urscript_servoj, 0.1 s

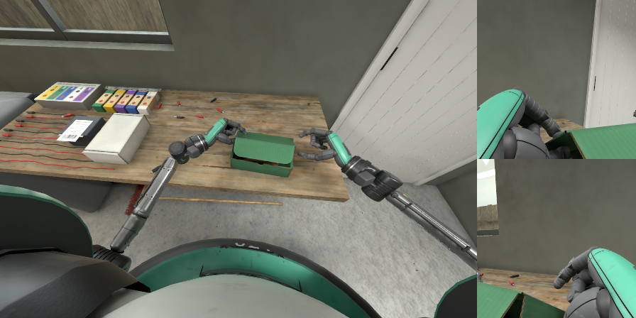R joints -7 58 -20 114 -11 12 98, 448 -148 129, 32 79 -52, 82 4 57, 27, tips 16 18 124, 15 76 125, 7 43 74, -10 40 66, -21 39 59. L joints 0 17 -10 102 100 -37 -39, 475 48 115, 21 -87 -44, -80 11 -59, 0, tips 16 -36 123, 17 -53 124, 6 -45 63, -10 -43 56, -22 -42 51. Torso joints 333. Base. Head 8 53. Camera 92 10 529, 56 8 -82, 14 -99 -1
servoj([-0.1161, 1.0109, -0.3450, 1.9954, -0.1973, 0.2028, 1.7105]) # right
rq_move(184) # right
set_thumb([0.016, 0.018, 0.124]) # right
set_index([0.015, 0.076, 0.125]) # right
set_middle([0.007, 0.043, 0.074]) # right
set_ring([-0.010, 0.040, 0.066]) # right
set_little([-0.021, 0.039, 0.059]) # right
servoj([-0.0044, 0.2981, -0.1736, 1.7790, 1.7367, -0.6514, -0.6752]) # left
rq_move(255) # left
set_thumb([0.016, -0.036, 0.123]) # left
set_index([0.017, -0.053, 0.124]) # left
set_middle([0.006, -0.045, 0.063]) # left
set_ring([-0.010, -0.043, 0.056]) # left
set_little([-0.022, -0.042, 0.051]) # left
set_torso([0.333])
set_base([0.000, 0.000, 0.0000])
set_head([0.1382, 0.9247])

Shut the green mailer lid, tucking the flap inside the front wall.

servoj([-0.1740, 1.1694, -0.3105, 2.1601, -0.1696, -0.0359, 1.7389]) # right
rq_move(185) # right
set_thumb([0.016, 0.017, 0.124]) # right
set_middle([0.007, 0.044, 0.074]) # right
set_ring([-0.010, 0.041, 0.066]) # right
servoj([-0.0020, 0.2970, -0.1772, 1.7738, 1.7334, -0.6506, -0.6744]) # left
set_thumb([0.018, -0.049, 0.118]) # left
set_index([0.019, -0.042, 0.120]) # left
set_middle([0.006, -0.044, 0.063]) # left
set_ring([-0.011, -0.043, 0.055]) # left
set_little([-0.021, -0.041, 0.052]) # left
